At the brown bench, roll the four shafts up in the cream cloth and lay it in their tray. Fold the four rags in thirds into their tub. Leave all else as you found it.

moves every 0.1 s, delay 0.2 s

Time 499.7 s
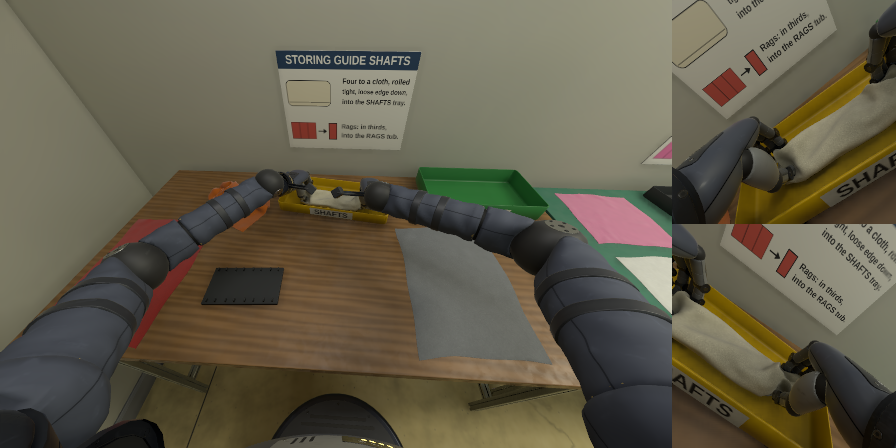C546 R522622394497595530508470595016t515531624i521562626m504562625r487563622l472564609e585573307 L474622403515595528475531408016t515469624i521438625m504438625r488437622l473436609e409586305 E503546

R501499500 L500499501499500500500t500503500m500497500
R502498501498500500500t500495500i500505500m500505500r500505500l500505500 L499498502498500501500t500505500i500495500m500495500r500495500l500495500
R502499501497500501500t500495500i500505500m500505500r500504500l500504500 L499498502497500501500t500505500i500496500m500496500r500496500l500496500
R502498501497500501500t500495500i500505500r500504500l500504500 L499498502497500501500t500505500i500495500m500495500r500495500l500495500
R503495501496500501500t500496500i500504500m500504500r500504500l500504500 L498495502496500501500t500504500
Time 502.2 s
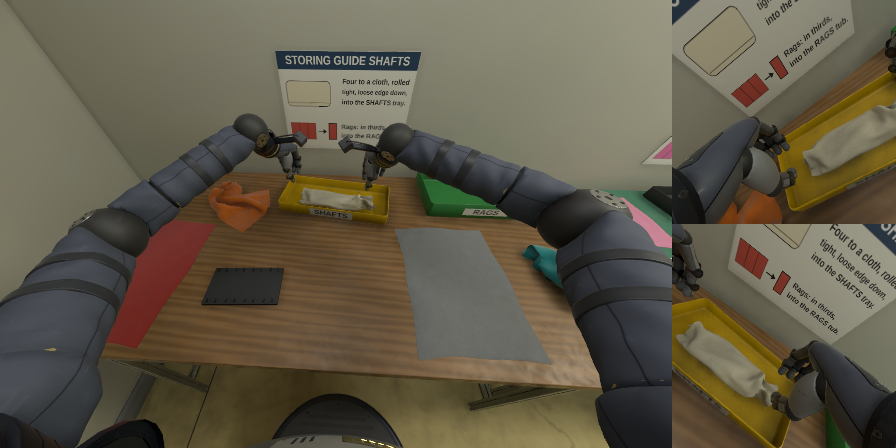C546 R521598388491599509501491600030t516526624i521570625m504572625r487572622l473573609e588558308 L466598397510599508482510402030t515474624i521430625m504428625r488428622l472426609e407570310 E503546

R479495474501497500500t499495501m500498501l500499500 L478495461500496500500t499505501m500502501r500501500
R479496474501497500500t499492502i500502501l500499500e498496501 L479496461501496500500i500498501m500501501r500501500l500501500
R479495475501497500500m500498500l500499500e496495502 L479496462501496500500
R479495474501497500500t501500500m500498500r500499500l500498500e496497502 L479495462500496500500t501500500r500501500l500502500
R479496474500496500500t500501500e494498503 L478495461500496500500t500499500i500501500m500501500r500501500l500501500e473494472
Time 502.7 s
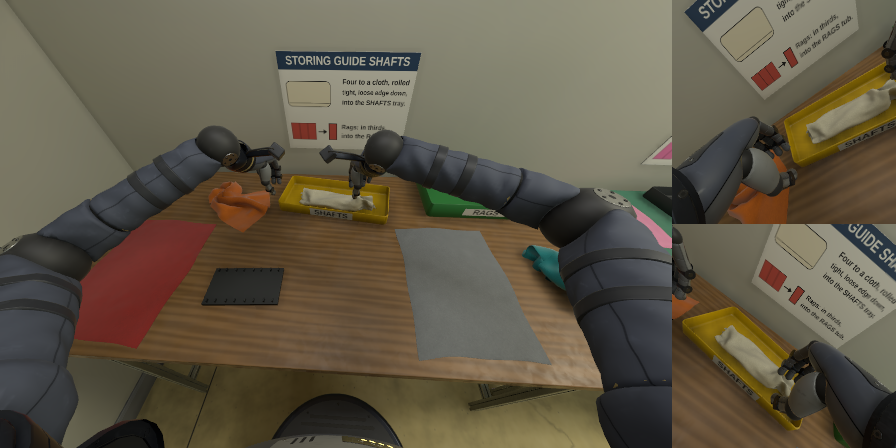C546 R509595374491599512495488599030t515525625i521569626m504569626r487570622l473572609e588557308 L453595376510599512491513401029t515475624i521431626m504431625r488430622l472428609e386571295 E503546

R478495475500496500500i500499500m500498500r500498500e493497503 L478496461500496500500r500502500l500501500e474491470
R479494474501497500500t500501500e491497504 L479495462500496500500t500495499i500503499m500502499e474488468
R480495475501497500500e492498503 L480496464500496500500t500499500i500501500m500501500e478490469
R488497485 L488497477500497500500
R496499495 L496499492
